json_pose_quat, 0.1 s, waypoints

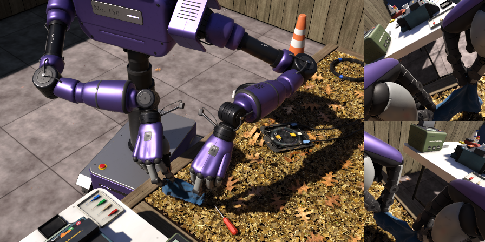R 518 439 690, -7 33 -94, 98 20 0, 0, tips 22 78 216, 43 90 221, 11 109 218, -18 75 97, -39 73 88. L 511 584 690, 0 -8 -100, -100 5 0, 0, tips 26 -71 215, 41 -85 219, 11 -92 217, -18 -75 98, -39 -73 89. Camera 1665 1085 2066, -69 -35 -63, -45 89 0
{"right": {"position": [0.518, 0.439, 0.690], "rotation": [0.133, -0.622, -0.764, -0.109], "gripper": 0.000, "thumb": [0.022, 0.078, 0.216], "index": [0.043, 0.090, 0.221], "middle": [0.011, 0.109, 0.218], "ring": [-0.018, 0.075, 0.097], "little": [-0.039, 0.073, 0.088]}, "left": {"position": [0.511, 0.584, 0.690], "rotation": [0.031, 0.687, -0.725, 0.029], "gripper": 0.000, "thumb": [0.026, -0.071, 0.215], "index": [0.041, -0.085, 0.219], "middle": [0.011, -0.092, 0.217], "ring": [-0.018, -0.075, 0.098], "little": [-0.039, -0.073, 0.089]}}

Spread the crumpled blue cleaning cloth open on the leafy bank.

{"right": {"position": [0.519, 0.440, 0.691], "thumb": [0.027, 0.081, 0.215], "index": [0.040, 0.083, 0.218], "little": [-0.038, 0.072, 0.089]}, "left": {"position": [0.510, 0.584, 0.689], "rotation": [0.030, 0.689, -0.724, 0.032], "thumb": [0.028, -0.077, 0.213], "index": [0.040, -0.080, 0.217], "middle": [0.011, -0.091, 0.216], "ring": [-0.017, -0.075, 0.098], "little": [-0.038, -0.073, 0.089]}}
